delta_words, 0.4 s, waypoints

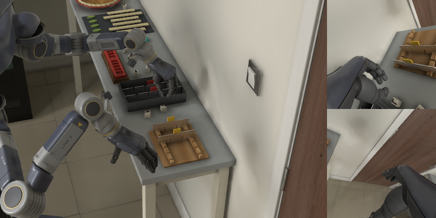R -72 1104 1153, 0 100 0, 99 0 -10, 96, tips 15 -12 123, 21 106 124, 4 106 125, -13 107 122, -28 104 102. L 27 1237 1676, 9 100 -3, -93 9 37, 13, tips 15 -33 125, 24 -61 126, 6 -61 126, -10 -40 66, -21 -39 60. Base. Camera 1350, 1 62 79, 100 -1 0

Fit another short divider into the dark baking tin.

R right 0 tipaway 0 L right 20 near 83 cw 26 open 1t500500500i500500500m500500500r500500500l501501499 B500500500
